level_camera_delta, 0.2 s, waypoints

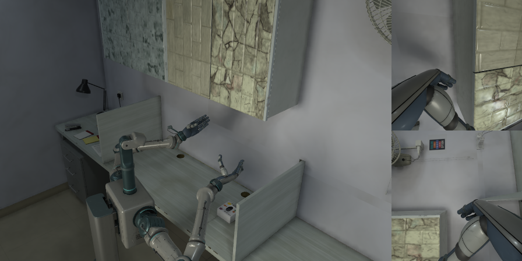R 179 893 1431, 10 -62 78, 95 29 10, 93, tips 15 -10 122, 21 103 119, 4 105 123, -13 105 119, -28 102 98. L 38 879 1839, 66 -65 -37, -49 0 -87, 93, tips 15 10 122, 21 -103 119, 4 -105 123, -13 -106 119, -28 -102 98. Camera 1517, 0 46 89, 100 -1 0

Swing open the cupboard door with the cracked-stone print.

R493491502517494499500t500500500 L504490498489506489500
